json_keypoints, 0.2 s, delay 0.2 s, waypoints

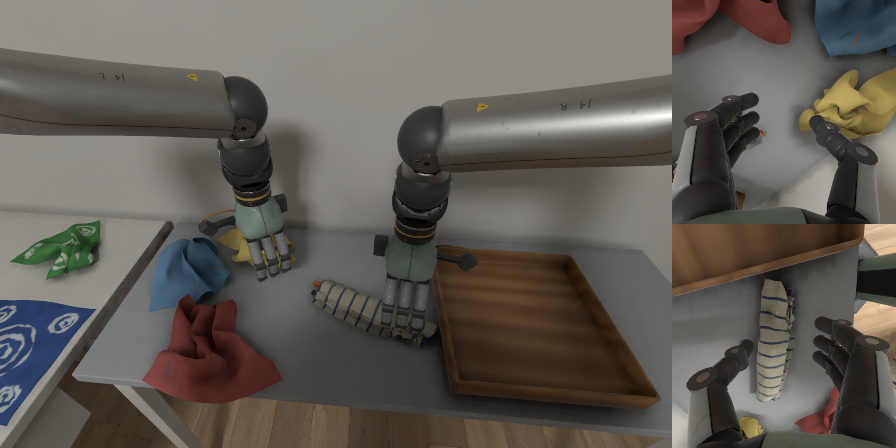R 488 -77 75, -15 0 -99, -98 15 14, 69, tips 0 -44 145, 23 42 147, 0 42 147, -23 43 147. L 565 183 86, 0 1 -100, 84 55 0, 59, tips 0 40 145, 23 -37 147, 0 -37 146, -23 -37 147. Base. Camera 140 8 553, 75 7 -66, 9 -100 0
{"right": {"points": [505.7, -76.8, 193.5, 531.6, -84.0, 68.3, 444.5, -70.4, 81.2], "thumb": [0.0, -44.4, 144.8], "index": [23.0, 42.4, 146.5], "middle": [0.0, 42.4, 146.5], "ring": [-23.0, 42.5, 146.6]}, "left": {"points": [565.0, 182.3, 205.9, 598.2, 204.4, 86.0, 532.3, 161.5, 85.7], "thumb": [0.0, 39.7, 145.1], "index": [23.0, -36.9, 146.8], "middle": [0.0, -36.7, 146.5], "ring": [-23.0, -36.8, 146.6]}, "base": [0.0, 0.0, 0.000]}

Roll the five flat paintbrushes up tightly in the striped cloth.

{"right": {"points": [510.1, -64.8, 193.7, 540.3, -73.9, 69.5, 453.0, -56.5, 79.3], "thumb": [0.0, -45.0, 144.8], "index": [23.0, 42.8, 146.5], "middle": [0.0, 42.8, 146.5], "ring": [-23.0, 42.9, 146.7]}, "left": {"points": [565.2, 183.8, 211.5, 601.6, 201.3, 91.6, 529.2, 167.1, 91.3], "thumb": [0.0, 39.4, 145.0], "index": [23.0, -38.2, 146.8], "middle": [0.0, -38.4, 146.5], "ring": [-23.0, -38.1, 146.6]}, "base": [0.2, 0.0, 0.000]}
